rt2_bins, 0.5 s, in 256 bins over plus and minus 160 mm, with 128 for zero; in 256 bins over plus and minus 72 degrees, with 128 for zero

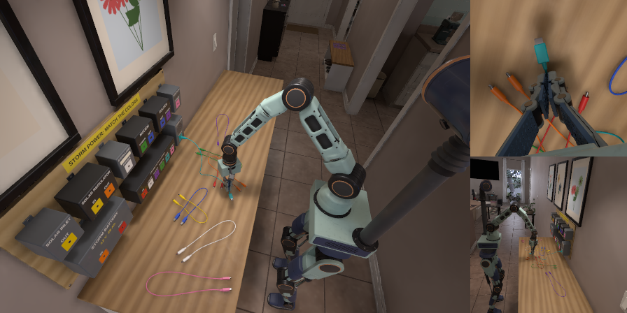R 483 -66 46, -2 4 -100, 80 60 0, 2. Base. Camera 335 625 992, 13 -69 -71, -97 -25 7

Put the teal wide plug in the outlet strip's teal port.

0 128 131 113 128 128 121 255 128 128 128
